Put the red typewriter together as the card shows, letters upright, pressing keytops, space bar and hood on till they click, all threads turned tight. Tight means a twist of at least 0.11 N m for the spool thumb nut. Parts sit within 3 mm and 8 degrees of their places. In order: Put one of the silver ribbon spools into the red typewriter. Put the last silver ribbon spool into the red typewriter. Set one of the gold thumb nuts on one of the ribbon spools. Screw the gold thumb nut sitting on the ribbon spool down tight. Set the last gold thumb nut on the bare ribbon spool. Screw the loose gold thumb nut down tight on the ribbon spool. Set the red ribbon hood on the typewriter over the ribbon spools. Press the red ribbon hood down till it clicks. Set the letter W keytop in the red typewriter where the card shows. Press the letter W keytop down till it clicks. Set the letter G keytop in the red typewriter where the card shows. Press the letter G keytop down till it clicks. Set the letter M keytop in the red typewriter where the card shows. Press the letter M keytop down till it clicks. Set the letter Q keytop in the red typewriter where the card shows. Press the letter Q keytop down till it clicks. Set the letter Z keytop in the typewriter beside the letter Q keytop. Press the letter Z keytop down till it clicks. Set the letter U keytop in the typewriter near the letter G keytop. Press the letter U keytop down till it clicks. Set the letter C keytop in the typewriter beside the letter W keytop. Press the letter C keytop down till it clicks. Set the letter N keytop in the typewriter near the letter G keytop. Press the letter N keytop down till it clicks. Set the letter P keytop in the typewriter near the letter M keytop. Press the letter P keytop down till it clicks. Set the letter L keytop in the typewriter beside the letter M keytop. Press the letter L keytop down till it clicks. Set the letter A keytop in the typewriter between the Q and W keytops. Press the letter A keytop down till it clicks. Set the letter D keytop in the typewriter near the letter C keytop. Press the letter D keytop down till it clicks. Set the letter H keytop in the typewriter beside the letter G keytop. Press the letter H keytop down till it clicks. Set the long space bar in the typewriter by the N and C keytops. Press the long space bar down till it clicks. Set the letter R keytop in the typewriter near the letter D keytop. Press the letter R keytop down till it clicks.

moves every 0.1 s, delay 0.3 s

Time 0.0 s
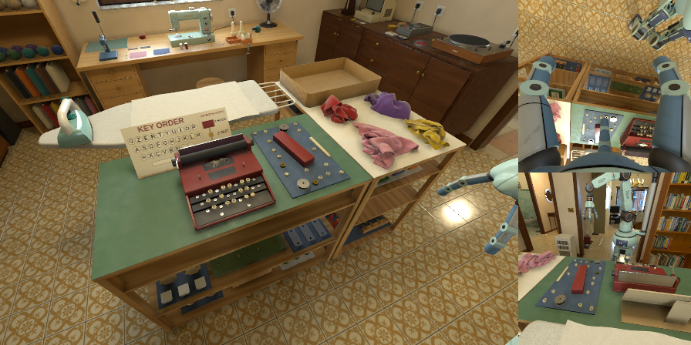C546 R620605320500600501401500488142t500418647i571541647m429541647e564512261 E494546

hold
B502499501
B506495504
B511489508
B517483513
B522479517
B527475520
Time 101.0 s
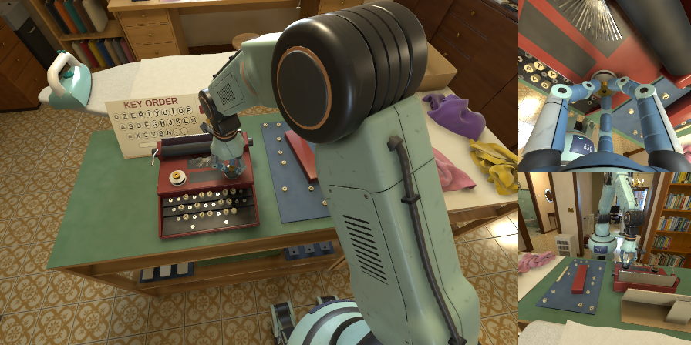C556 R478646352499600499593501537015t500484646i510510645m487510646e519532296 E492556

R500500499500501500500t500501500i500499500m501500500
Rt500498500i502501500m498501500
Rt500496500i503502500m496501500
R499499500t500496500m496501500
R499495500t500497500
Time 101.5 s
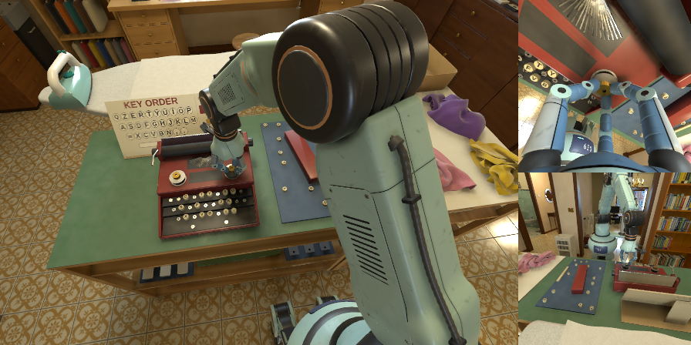C556 R478646352499600500593501537018t500483646i510513646m487511646e519531296 E492556

R500492500i503501500m498500500
R501492500t500499500i505499501m498500500
R500494500t500498500i506498501
Ri505498501m498500501
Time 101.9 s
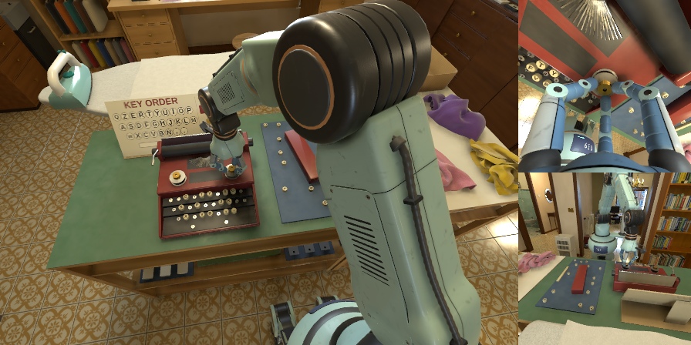C556 R478644352499600499593501537025t500479646i513514645m483512646e520531296 E492556

hold
hold
R500495500t500493500i507503500m494503500
R503490501t500482501i517509501m484509500
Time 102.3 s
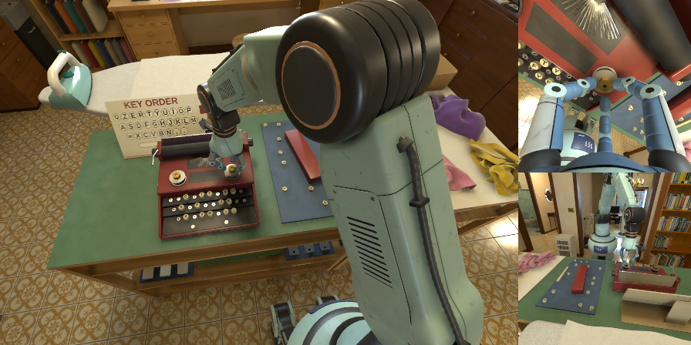C556 R478643352499600500593501537029t500477646i519512646m481512647e520530295 E492556

R513488506t500471501i526514501m475514500
R525490512t500474500i524513500m476513500
R538495518
R547498522500501500500
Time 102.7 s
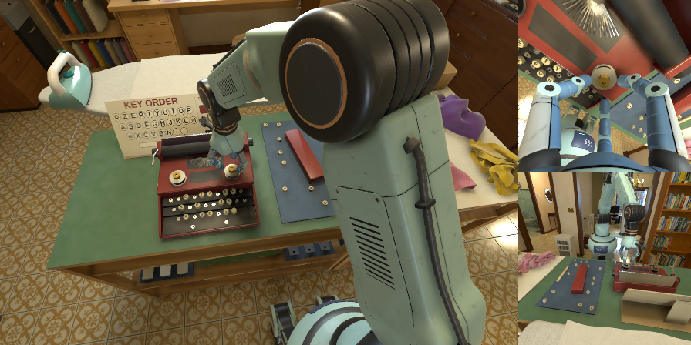C556 R480639353499600500593501537062t500460647i533520647m467519647e522528294 E492556

R553499524
R555500525500501499500
R554500525
R553501525500501499500
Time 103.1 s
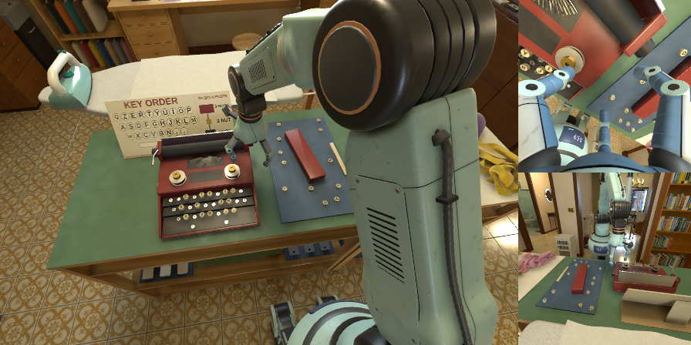C556 R500638362499600499593501536096t500444646i548528647m452528647e530527297 E492556

R553502525
R553504524501501499500
R549513522
R543523520
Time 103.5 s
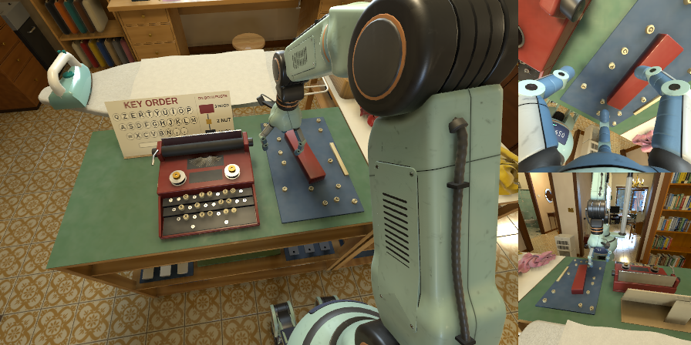C556 R523638374499600499594501535096t500444646i549528647m451528647e540530302 E492556

R528530513500501500500
R514531506
R504525502
R501515500
